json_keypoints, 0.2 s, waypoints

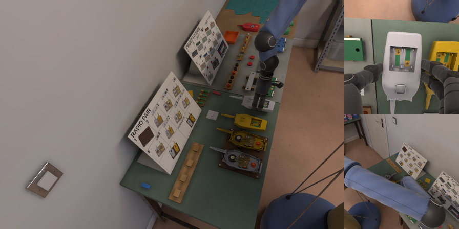R 406 -451 57, 1 1 -100, 20 98 1, 75, tips 0 -49 176, 15 47 178, -15 50 178. Base. Camera 541 371 979, 26 -57 -78, -96 -24 -15
{"arm": {"points": [404.8, -451.8, 177.0, 396.2, -497.5, 56.6, 415.0, -404.6, 57.3], "thumb": [0.0, -48.7, 176.3], "index": [15.2, 46.8, 177.9], "middle": [-15.2, 50.2, 177.9]}, "base": [0.0, 0.0, 0.000]}

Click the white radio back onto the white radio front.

{"arm": {"points": [417.2, -393.7, 196.3, 409.6, -432.3, 76.1, 425.3, -354.0, 76.4], "thumb": [0.0, -19.4, 169.9], "index": [15.2, 24.0, 174.0], "middle": [-15.2, 25.3, 174.0]}}
